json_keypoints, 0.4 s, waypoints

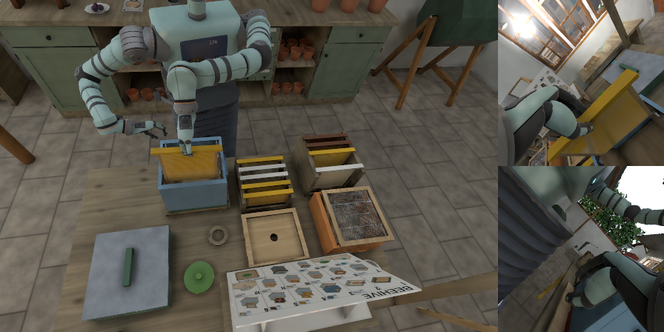R 223 -262 167, 8 47 -88, 15 87 48, 30, tips 12 17 105, 18 60 105, 4 60 106. L 517 -200 390, 0 1 -100, -97 25 0, 15, tips 12 -26 104, 18 -53 105, 4 -53 105. Base. Camera 995 -264 985, -49 29 -82, 41 91 8
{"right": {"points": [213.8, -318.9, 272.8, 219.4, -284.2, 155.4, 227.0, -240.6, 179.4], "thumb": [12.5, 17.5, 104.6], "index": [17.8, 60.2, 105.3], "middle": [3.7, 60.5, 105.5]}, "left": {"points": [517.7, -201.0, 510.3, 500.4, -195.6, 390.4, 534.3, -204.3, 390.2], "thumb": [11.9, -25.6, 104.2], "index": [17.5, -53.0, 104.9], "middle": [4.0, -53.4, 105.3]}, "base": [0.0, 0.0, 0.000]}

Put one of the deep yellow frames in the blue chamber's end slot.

{"right": {"points": [213.9, -318.8, 272.9, 219.5, -284.3, 155.4, 227.2, -240.4, 179.5], "thumb": [12.6, 17.5, 104.7], "index": [17.0, 60.4, 105.4], "middle": [3.7, 60.9, 105.8]}, "left": {"points": [517.7, -200.6, 413.0, 507.3, -196.6, 293.0, 527.2, -201.7, 292.9], "thumb": [12.6, -40.6, 99.2], "index": [16.9, -43.5, 101.6], "middle": [4.2, -46.5, 102.5]}, "base": [0.1, 0.1, 0.001]}
